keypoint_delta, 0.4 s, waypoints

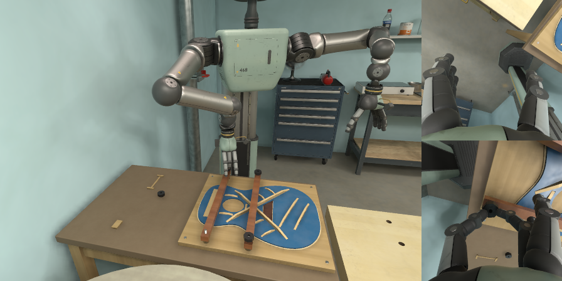R 62 576 1011, 0 100 -1, 14 -1 -99, 14, tips 0 -17 143, 23 78 145, 0 15 145, -23 77 145. L 644 394 982, 0 100 1, -98 1 -17, 126, tips 0 76 145, 23 -74 147, 0 -74 147, -23 -74 147. Base. Camera 670, -1 41 91, 100 3 0

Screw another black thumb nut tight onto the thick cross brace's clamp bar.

R494500502516501510519499490t500495502i500517489m500506502r500518489 L499500500 B500500500
